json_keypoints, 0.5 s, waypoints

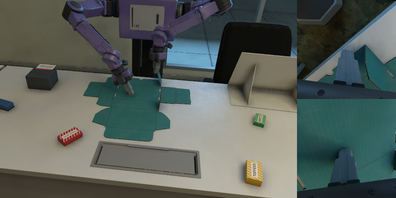R 534 -37 756, 4 46 -88, 0 89 46, 0. L 337 78 787, 1 -4 -100, 81 58 -2, 0. Base. Camera 1692 118 1483, -84 -5 -55, -8 100 4
{"right": {"points": [528.6, -92.8, 861.8, 533.8, -46.0, 751.0, 533.9, -28.3, 760.3]}, "left": {"points": [336.1, 82.7, 907.3, 345.2, 83.9, 787.3, 329.0, 72.2, 787.6]}, "base": [0.0, 0.0, 0.000]}

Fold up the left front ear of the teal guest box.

{"right": {"points": [529.9, -91.5, 851.1, 534.8, -48.0, 738.6, 534.9, -25.8, 750.0]}, "left": {"points": [340.4, 111.3, 908.1, 350.1, 115.0, 788.1, 331.3, 108.2, 788.1]}}
